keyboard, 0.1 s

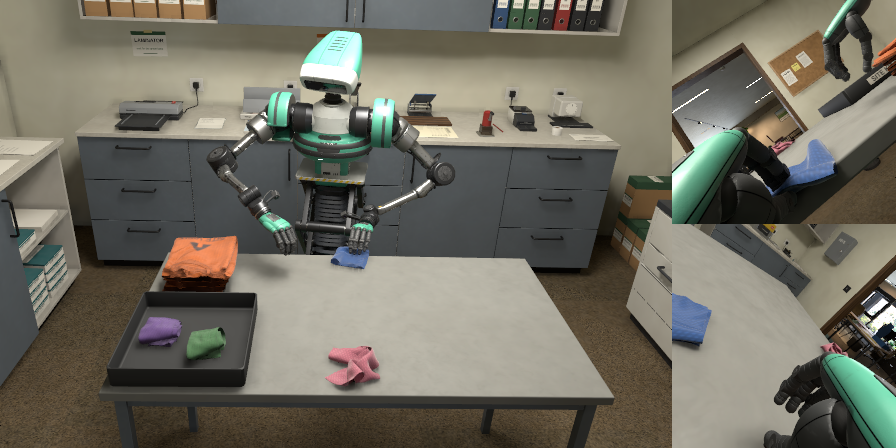R -137 933 1706, 22 96 -18, 76 -29 -59, 26, tips 15 26 125, 21 68 125, 4 68 125, -13 68 122, -28 70 110. L 93 1002 1832, -21 68 -70, 19 73 66, 0, tips 15 -42 123, 19 -58 125, 4 -57 125, -13 -54 122, -28 -54 109. Base. Camera 1012, 1 44 90, 100 -3 0

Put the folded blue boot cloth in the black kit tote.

L> r2 s1 i1 little 0 1 0
